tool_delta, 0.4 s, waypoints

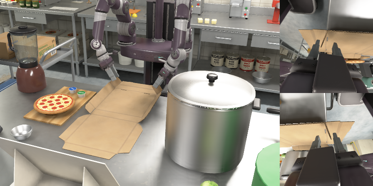R -142 746 1695, 48 86 -17, 22 7 97, 44. L 108 748 1608, -46 87 17, -43 -6 -90, 44. Base. Camera 1681, 0 45 89, 100 -1 0

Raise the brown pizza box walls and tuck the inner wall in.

R504519467502493455550 L508495466503507539550 B500500500
